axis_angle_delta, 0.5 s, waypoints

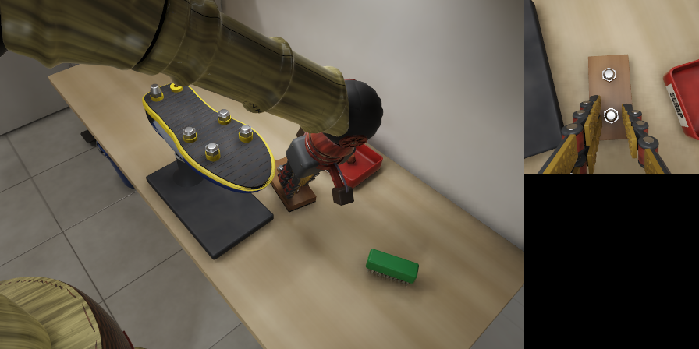R 599 -28 45, 8 40 -91, 98 -20 0, 27. Camera 255 -394 632, 39 54 -75, 81 -59 -1

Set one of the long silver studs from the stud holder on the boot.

position: 0.0 0.0 -0.2; rotation: 0.93 -0.37 0.10 0.1; gripper: 1.2
